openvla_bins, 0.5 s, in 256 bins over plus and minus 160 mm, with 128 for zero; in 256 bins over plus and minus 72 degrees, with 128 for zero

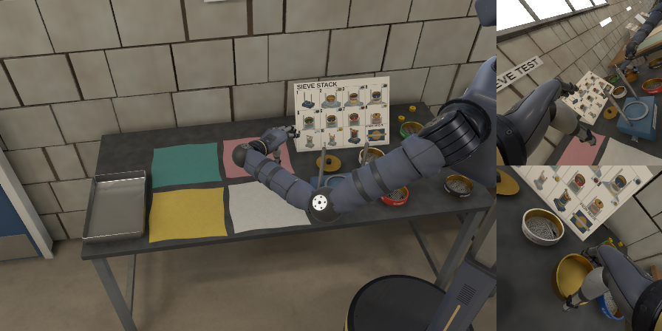R 680 -31 1829, 3 72 69, -30 -65 70, 96, tips 15 -13 123, 21 104 125, 4 102 125, -13 98 122, -27 97 106. L 132 -56 1493, 41 29 87, -52 85 -4, 96, tips 15 12 123, 21 -106 124, 4 -106 125, -13 -107 122, -28 -104 102. Base. Camera 1324, -3 -72 -69

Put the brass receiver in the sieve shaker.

89 89 99 128 130 130 229 127 127 128 128 128 128 128 128 128 128 128 128 128 128 128 128 128 128 128 128 128 255 128 128 128 128 128 128 128 128 128 128 128 128 128 128 128 128 128 128
